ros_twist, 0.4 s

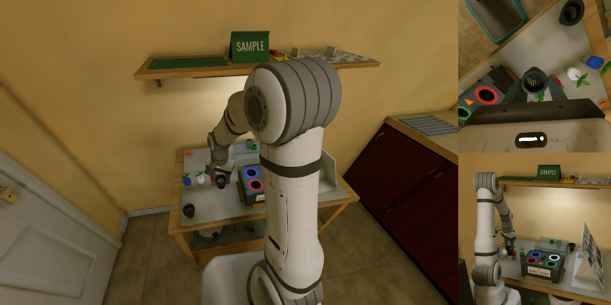R 456 135 179, 2 1 -100, 42 91 1, 54. Base. Camera 6 142 750, 73 -7 -68, -10 -100 0

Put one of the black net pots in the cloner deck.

twist: {linear: {x: -0.012, y: -0.227, z: 0.052}, angular: {x: 0.00, y: 0.00, z: -0.19}}
gripper: {position: 0.052}
cmd_vel: {linear: {x: 0.000, y: 0.000}, angular: {z: 0.000}}
